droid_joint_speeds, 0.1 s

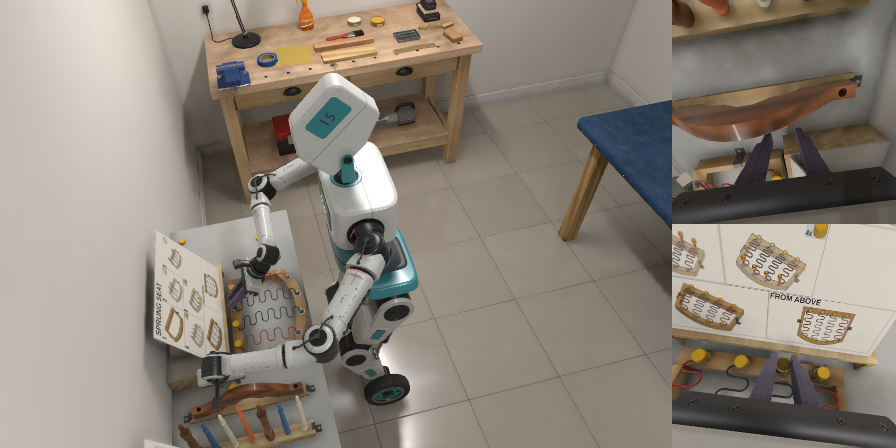R joints 69 2 -93 92 -150 87 91, 518 73 77, 63 2 -78, 3 -100 0, 24. L joints 74 52 -81 61 -79 80 96, 547 370 66, 1 -31 -95, 100 1 0, 42. Torso joints 344. Base. Camera 282 1168 1568, -10 -67 -74, -98 20 -6

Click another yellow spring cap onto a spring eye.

[-0.02, -0.02, -0.05, -0.02, -0.06, 0.00, 0.03, 0.90, 0.00, 0.00, 0.00, 0.00, 0.00, 0.00, 0.00, 0.67, 0.000, 0.000, 0.000, 0.00]
